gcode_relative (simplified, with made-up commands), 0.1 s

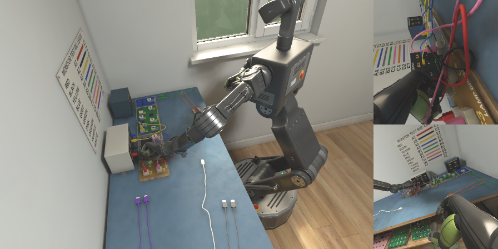R 275 1 134, -49 72 -50, 82 57 0, 9, tips 18 30 106, 18 64 108, 7 43 74, -10 40 66, -21 39 59. L 342 669 53, 26 83 -50, -96 26 -6, 1, tips 16 -34 107, 19 -56 109, 7 -45 62, -10 -43 56, -22 -42 51. Base. Camera -378 1005 898, 56 -52 -65, -72 -68 -9

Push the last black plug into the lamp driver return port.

T1 G91 G1 X0.0 Y0.0 Z0.0 A0.0 B0.0 C0.0 S9.4
T2 G91 G1 X-0.2 Y0.2 Z-0.7 A0.0 B0.0 C0.0 S0.3
